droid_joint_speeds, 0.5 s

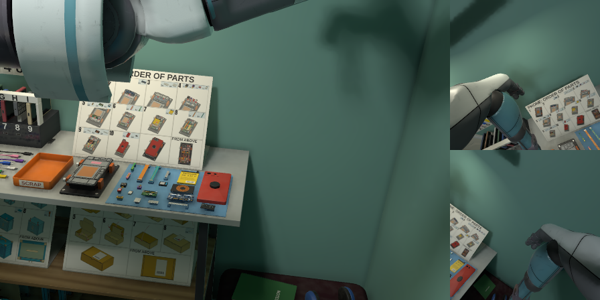R joints 5 109 17 99 101 -62 16, 612 -561 596, 0 0 -100, 100 0 0, 119, tips 21 -14 152, 30 130 154, 6 130 155. L joints 89 23 -56 101 48 -105 58, 724 -4 511, 0 0 -100, -100 0 0, 119, tips 22 14 152, 30 -130 154, 6 -130 154. Torso joints 553. Camera -634 -375 707, 91 -1 -42, 2 -100 7

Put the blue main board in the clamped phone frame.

[0.00, 0.00, 0.00, 0.00, 0.00, 0.00, 0.01, 0.00, 0.000, 0.000, 0.000, 0.000, 0.000, 0.000, 0.000, 0.000, 0.000, -0.02, -0.01, 0.02, 0.00, 0.00, -0.01, -0.01, 0.00, 0.000, 0.000, 0.000, 0.000, 0.000, 0.000, 0.000, 0.000, 0.000, 0.000]
